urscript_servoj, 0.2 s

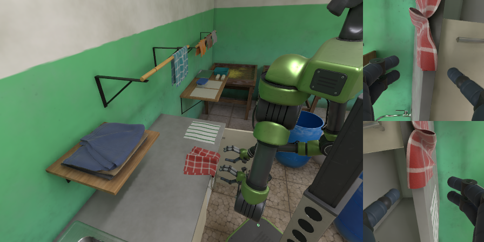R joints -26 -21 95 19 -37 -25, 432 13 924, 74 65 -18, 17 8 98, 68, tips 0 -43 145, 12 42 147, -12 42 147. L joints -68 -26 96 -43 -79 108, 336 151 921, 88 46 -13, -11 -6 -99, 69, tips 0 44 145, 12 -43 146, -12 -42 147. Torso joints 784. Base. Camera -168 761 1838, 69 -46 -56, -58 -81 -5
servoj([-0.4500, -0.3683, 1.6630, 0.3360, -0.6489, -0.4389]) # right
rq_move(117) # right
set_thumb([0.000, -0.043, 0.145]) # right
set_index([0.012, 0.042, 0.147]) # right
set_middle([-0.012, 0.042, 0.147]) # right
servoj([-1.1928, -0.4471, 1.6693, -0.7581, -1.3828, 1.8873]) # left
rq_move(116) # left
set_thumb([0.000, 0.044, 0.145]) # left
set_index([0.012, -0.043, 0.146]) # left
set_middle([-0.012, -0.042, 0.147]) # left
set_torso([0.784])
set_base([0.000, 0.000, 0.0000])

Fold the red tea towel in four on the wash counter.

servoj([-0.3729, -0.3453, 1.5706, 0.5750, -0.5698, -0.8160]) # right
rq_move(115) # right
set_index([0.012, 0.043, 0.147]) # right
servoj([-1.2089, -0.4471, 1.6339, -0.8000, -1.3645, 1.9108]) # left
rq_move(113) # left
set_thumb([0.000, 0.045, 0.145]) # left
set_base([0.000, 0.000, -0.0004])
